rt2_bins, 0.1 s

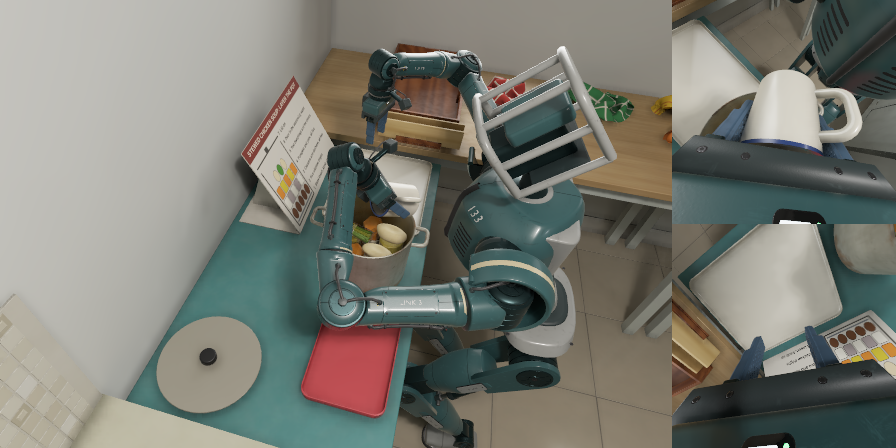R 398 -282 235, 0 1 -100, 29 96 1, 57. L 296 -13 246, -53 -37 -76, -57 82 0, 81. Base. Camera 252 782 985, 16 -67 -73, -97 -26 3

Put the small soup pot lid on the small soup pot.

0 128 128 128 128 128 128 122 131 145 134 133 121 130 99 128 128 128
